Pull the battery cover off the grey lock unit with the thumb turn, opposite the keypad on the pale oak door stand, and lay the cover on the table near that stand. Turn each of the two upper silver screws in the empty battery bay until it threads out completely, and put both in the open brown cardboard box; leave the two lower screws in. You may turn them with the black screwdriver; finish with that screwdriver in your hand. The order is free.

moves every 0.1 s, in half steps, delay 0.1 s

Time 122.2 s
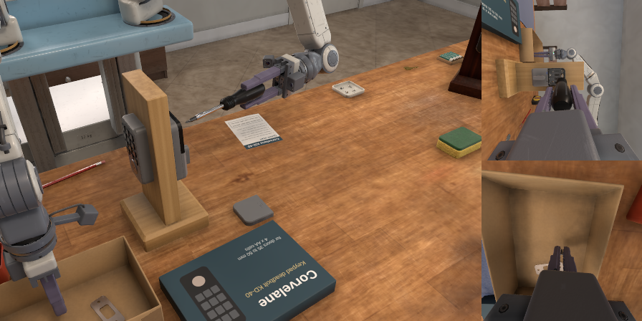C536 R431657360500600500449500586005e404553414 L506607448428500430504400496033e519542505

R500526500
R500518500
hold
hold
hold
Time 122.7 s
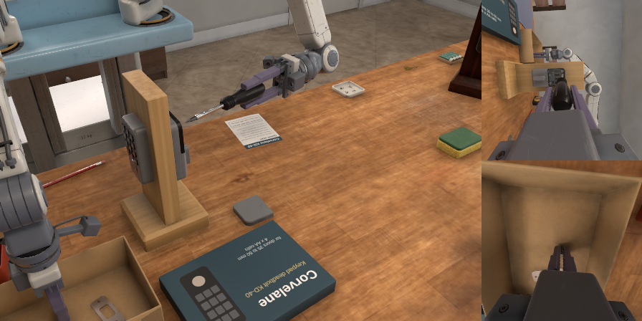C536 R431661360500600500449500586005e404555414 L506607448428500430503400497033e519542505

hold
R500500500500500500519
hold
hold
hold
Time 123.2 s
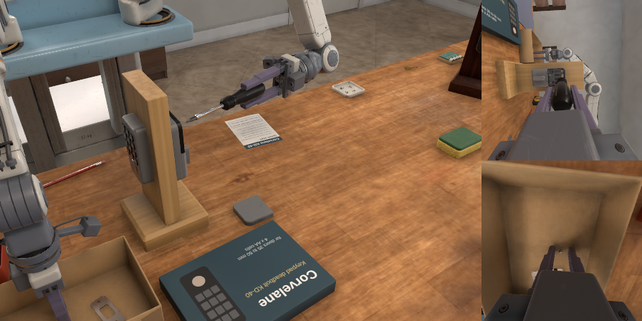C536 R431661360500600500449500586024e404555414 L506607448428500430503400497033e519542505

hold
hold
R499482502
R499452502
R502408501500498500500
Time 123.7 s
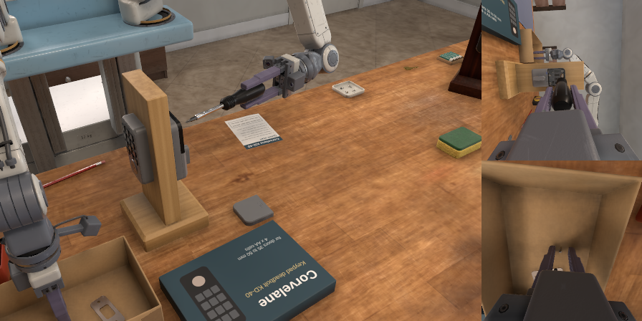C536 R431659360500600500449500586024e404554414 L506607448428500430503400497033e519542505

R502366501
R508344518500482500540
R516338546500458500540
R527346573500432500529
R534356593502414501500
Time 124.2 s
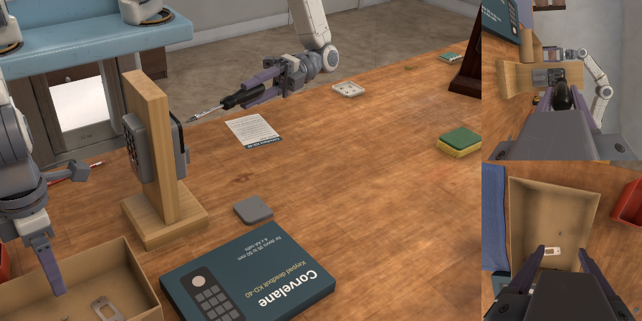C536 R433631365500600499435501576068e402532422 L506607448428500430503400497033e519542505

R536364602502406501500
R537368606502402501500
R539368608502400501500
R539370608502398501500
R539370608502398501500
